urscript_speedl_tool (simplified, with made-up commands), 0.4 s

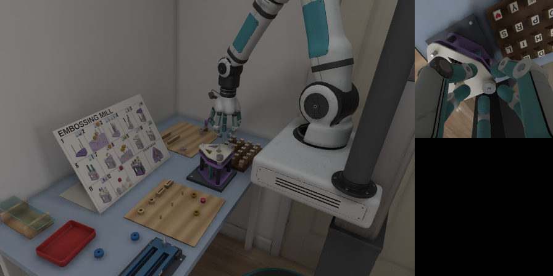R 92 503 1019, 0 100 0, 95 0 -32, 39, tips 0 -27 146, 26 -8 146, 16 23 146, -16 23 146, -26 -8 147. Base. Camera 686, 2 46 89, 100 -5 0

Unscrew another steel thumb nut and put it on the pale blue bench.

speedl(in_tool([-0.029, 0.080, -0.003, 0.00, 0.01, 0.55]), a=5)
rq_move(192)
set_thumb([0.000, 0.000, 0.000])
set_index([0.000, 0.000, 0.000])
set_middle([0.000, 0.000, 0.000])
set_ring([0.000, 0.000, 0.000])
set_little([0.000, 0.000, 0.000])
set_base([0.000, 0.000, 0.000])
